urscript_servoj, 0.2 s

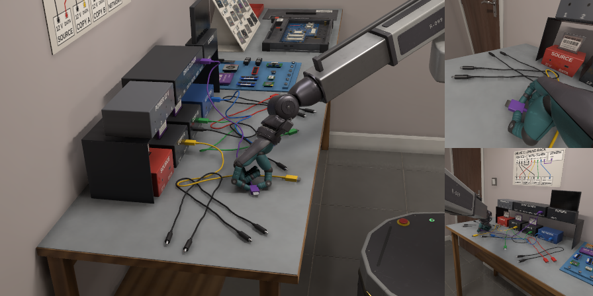R joints -51 70 196 25 -30 10, 476 643 -3, -31 38 -87, 83 56 -4, 0, tips 18 33 104, 18 63 103, 7 32 73, -8 28 66, -17 31 57. Torso joints 697. Base. Camera 2 1821 777, 38 -80 -46, -91 -41 -4
servoj([-0.8829, 1.2277, 0.196, 0.4369, -0.5316, 0.1724])
rq_move(255)
set_thumb([0.018, 0.033, 0.104])
set_index([0.018, 0.063, 0.103])
set_middle([0.007, 0.032, 0.073])
set_ring([-0.008, 0.028, 0.066])
set_little([-0.017, 0.031, 0.057])
set_torso([0.697])
set_base([0.000, 0.000, 0.0000])

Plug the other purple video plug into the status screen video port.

servoj([-0.8868, 1.2438, 0.190, 0.4100, -0.5410, 0.2071])
set_thumb([0.019, 0.051, 0.094])
set_index([0.022, 0.046, 0.093])
set_middle([0.007, 0.032, 0.071])
set_ring([-0.008, 0.029, 0.063])
set_little([-0.016, 0.031, 0.057])
set_base([0.000, 0.000, -0.0001])
